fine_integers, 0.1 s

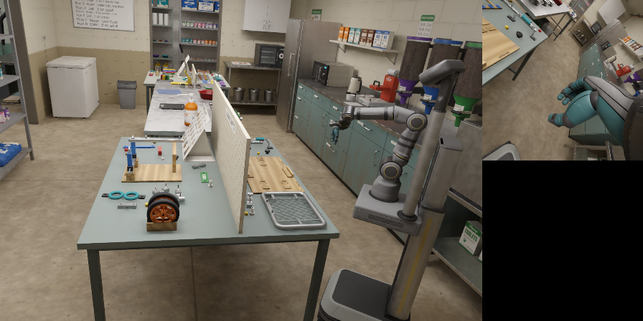R 375 -89 232, 0 0 -100, 45 -89 0, 31, tips 13 17 105, 18 61 105, 3 61 105. Base. Camera 62 1787 831, 39 -84 -38, -89 -45 8
37458,-8926,23244,30544,7203,0,3085,1309,1746,10476,1784,6102,10533,300,6079,10527,0,0,0

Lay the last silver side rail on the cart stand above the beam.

37514,-8842,23230,30550,7207,-21,3082,1321,1754,10478,1784,6107,10531,303,6085,10524,4013,-4942,237
